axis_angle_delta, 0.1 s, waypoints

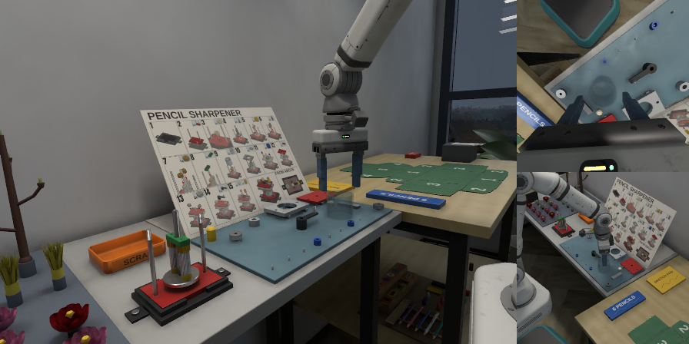R 424 -185 85, 0 0 -100, 64 76 0, 72. Camera 184 458 245, 57 -80 -19, -82 -58 -5

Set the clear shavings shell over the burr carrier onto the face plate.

position: 0.0 -0.1 -1.6; rotation: 0.48 -0.34 0.81 0.1
